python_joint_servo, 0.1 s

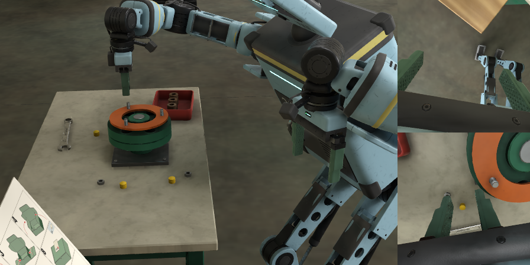R joints 133 62 -89 101 99 -102 -119, 496 -357 160, 0 0 -100, 34 94 0, 33. L joints 152 78 -88 118 -66 116 -134, 361 393 249, 0 0 -100, 0 -100 0, 110. Torso joints 376. Base. Camera 993 1224 817, -38 -82 -44, -90 43 -2
right.servo_j([2.321, 1.075, -1.550, 1.766, 1.732, -1.774, -2.081])
right.gripper.move(0.033)
left.servo_j([2.660, 1.354, -1.543, 2.063, -1.153, 2.019, -2.334])
left.gripper.move(0.110)
torso.move(0.376)
base.move(0.000, 0.000, 0.000)

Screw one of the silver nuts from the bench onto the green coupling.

right.servo_j([2.268, 1.104, -1.561, 1.652, 1.672, -1.740, -2.269])
left.servo_j([2.659, 1.354, -1.543, 2.063, -1.155, 2.018, -2.335])
